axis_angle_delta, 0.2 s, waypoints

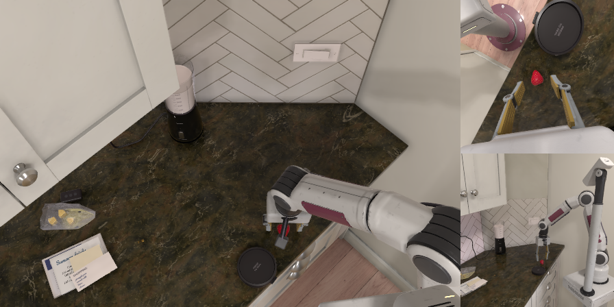R 333 263 53, 7 -1 -100, 15 99 0, 65. Camera -85 414 1291, 46 -3 -89, -12 -99 -3

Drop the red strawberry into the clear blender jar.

position: 0.2 0.0 -2.8; rotation: 0.61 -0.41 -0.68 0.4
